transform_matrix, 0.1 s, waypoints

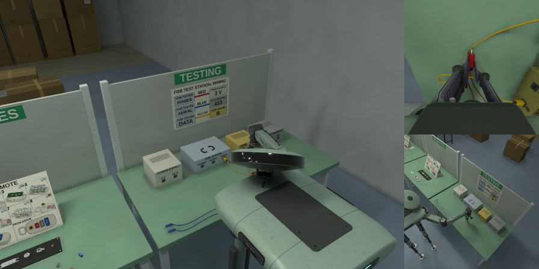R 687 -423 883, 0 -1 -100, 100 5 0, 12. Base. Camera -446 599 1966, 75 -43 -50, -51 -86 -2
matrix: -0.050 0.999 0.002 0.687 0.999 0.050 -0.007 -0.423 -0.007 0.002 -1.000 0.883; gripper: 0.012
base: 0.000 0.000 0.000

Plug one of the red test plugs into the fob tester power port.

matrix: 0.194 0.981 -0.005 0.704 0.981 -0.194 0.001 -0.375 0.000 -0.005 -1.000 0.903; gripper: 0.007
